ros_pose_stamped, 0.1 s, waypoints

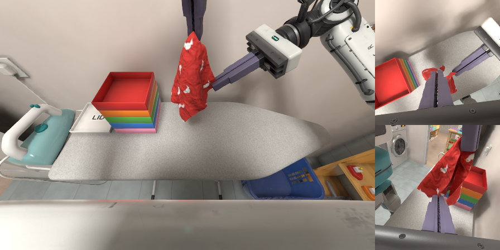R 427 -77 1129, -21 83 -51, 96 28 5, 2. L 444 -16 1243, 29 -9 -95, -29 -96 0, 3. Base. Head 0 55. Camera 142 0 1341, 57 0 -82, 0 -100 0
right_pose: {position: {x: 0.4266, y: -0.0768, z: 1.1286}, orientation: {x: -0.511, y: -0.702, z: -0.316, w: 0.382}}
right_gripper: {position: 0.0019}
left_pose: {position: {x: 0.4441, y: -0.0157, z: 1.2427}, orientation: {x: 0.977, y: -0.145, z: 0.151, w: 0.022}}
left_gripper: {position: 0.0030}
base: {forward: 0.0000, left: 0.0000, turn_left: 0.000}
head: {pan: 0.001, tilt: 0.959}

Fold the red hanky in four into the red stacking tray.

right_pose: {position: {x: 0.4274, y: -0.0790, z: 1.1284}, orientation: {x: -0.519, y: -0.704, z: -0.310, w: 0.372}}
right_gripper: {position: 0.0000}
left_pose: {position: {x: 0.4464, y: -0.0136, z: 1.2409}, orientation: {x: 0.984, y: -0.104, z: 0.147, w: 0.017}}
left_gripper: {position: 0.0000}
base: {forward: -0.0001, left: 0.0001, turn_left: 0.000}
head: {pan: -0.001, tilt: 0.958}
